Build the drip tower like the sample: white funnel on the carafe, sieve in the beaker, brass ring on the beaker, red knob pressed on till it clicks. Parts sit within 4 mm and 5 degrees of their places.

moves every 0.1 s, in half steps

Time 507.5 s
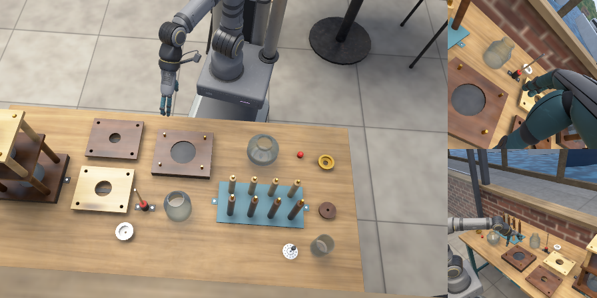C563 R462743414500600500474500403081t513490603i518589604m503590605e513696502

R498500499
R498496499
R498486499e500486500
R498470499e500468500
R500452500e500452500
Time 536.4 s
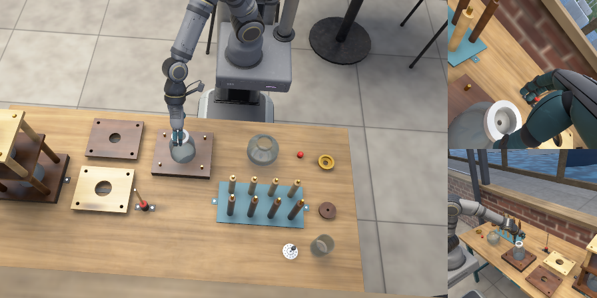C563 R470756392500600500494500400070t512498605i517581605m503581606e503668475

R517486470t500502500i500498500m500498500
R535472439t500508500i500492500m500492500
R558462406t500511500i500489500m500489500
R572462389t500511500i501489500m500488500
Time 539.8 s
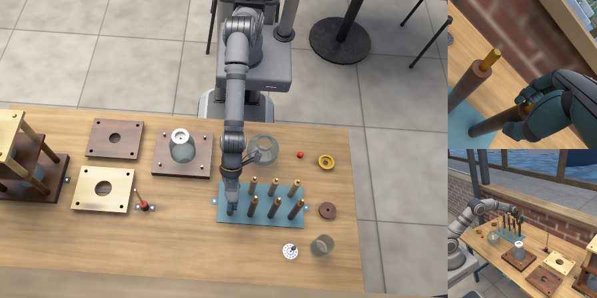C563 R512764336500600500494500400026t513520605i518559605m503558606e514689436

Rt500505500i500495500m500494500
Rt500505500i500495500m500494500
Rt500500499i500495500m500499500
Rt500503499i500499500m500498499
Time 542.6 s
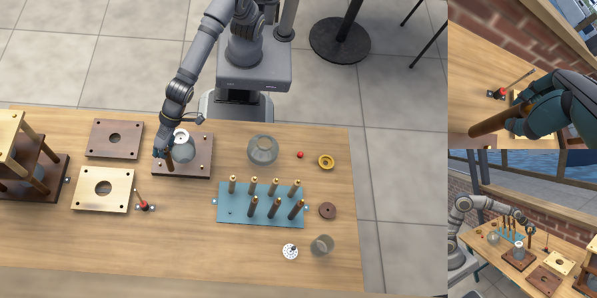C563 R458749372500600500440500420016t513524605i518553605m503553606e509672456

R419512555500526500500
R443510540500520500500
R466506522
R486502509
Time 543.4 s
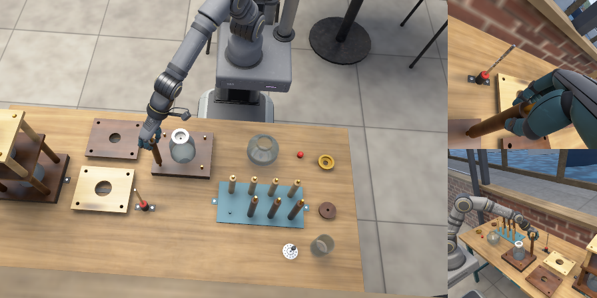C563 R449751378500600500431500427016t513524605i518553605m503553606e508673457

hold
R501500498
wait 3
R501502498
R501506498
R501510498
R501514498
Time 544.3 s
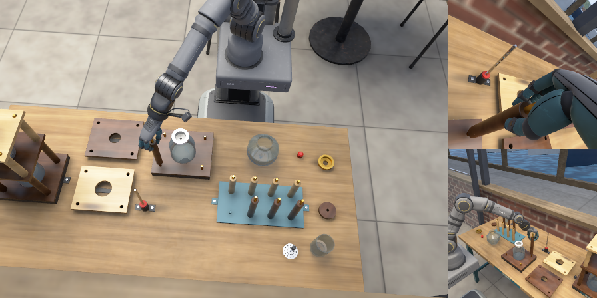C563 R450752378500600500431500427016t513524605i518553605m503553606e508673457

R501514498
R501516498
R500516500
R500516500
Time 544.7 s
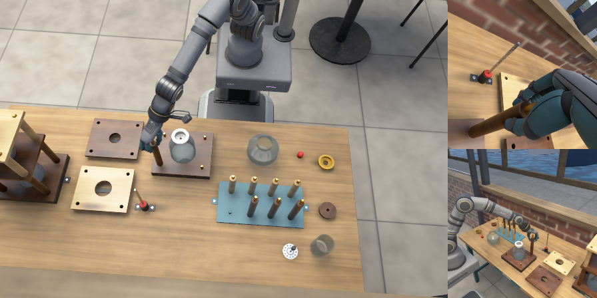C563 R450754378500600500431500427016t513524605i518553605m503553606e507673456

R500514500
R500514500
R500514500
R500514500
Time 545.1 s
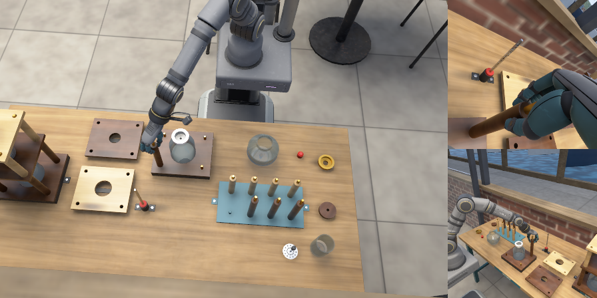C563 R450757378500600500431500427016t513524605i518553605m503553606e507674455

R500514500
R500514500
hold
hold
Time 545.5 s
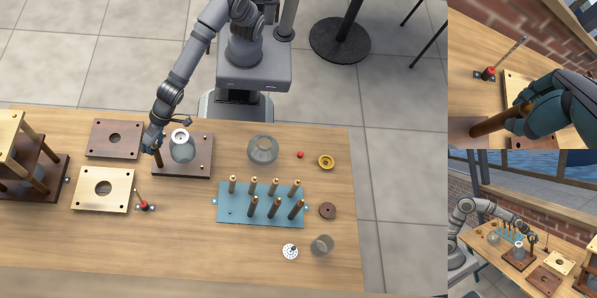C563 R450759378500600500431500427016t513524605i518553605m503553605e507674454

Rt500513496i499493497m501495498
Rt500514496i499491497m501494498
Rt501516495
R500502500t501517495i500490497
Rt500509498i500495499m500497499
Rt500499500i499500500m500499500
Ri499501500m500501500
Rt500498500i500502500m500502500
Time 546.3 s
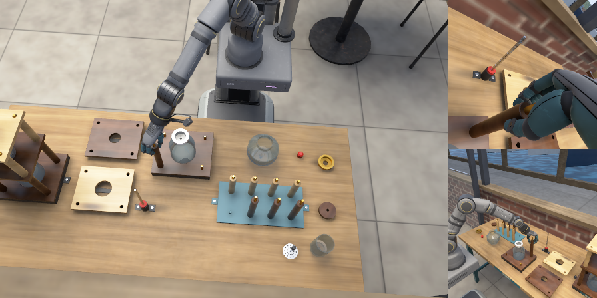C563 R450759378500600500431500427019t512522605i517554605m503553606e507674454

Rt500498500i500502500m500503500
Rt500498500i500503500m500503500
Rt500495500i500506500m500506500
Rt500496500i500505500
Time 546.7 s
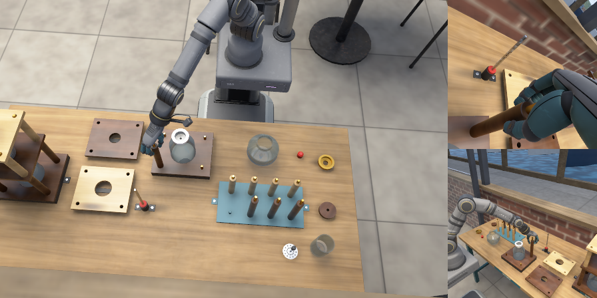C563 R450759378500600500431500427025t512520605i517558605m503558606e507675454

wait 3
Ri501500500
hold
hold
R498476499t501496500i500504500m500504500
R498450499
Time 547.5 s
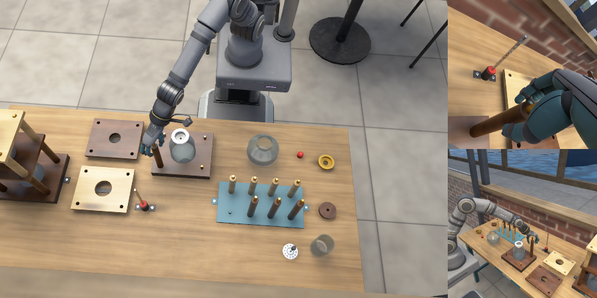C563 R450759378500600500431500427033t512517605i518562605m503562606e507674454

R500426500
R503420500t500499500
R510422493500498500500
R524428481500494500500
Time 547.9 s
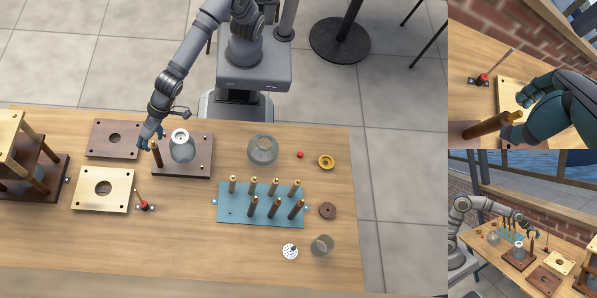C563 R450747378500600499431500427039t513514605i518565605m503565606e509672458

R553442462500486500500
R582456444500478500500
R605474433500472500500
R615484429500470500500
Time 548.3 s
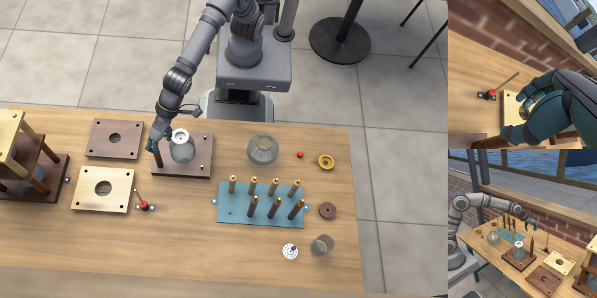C563 R461739370500600499439500421039t513514605i518565605m503565606e512671459

R621492431500468500500
R623498432500468500500
R625502436500468500500
R625506436500468500500
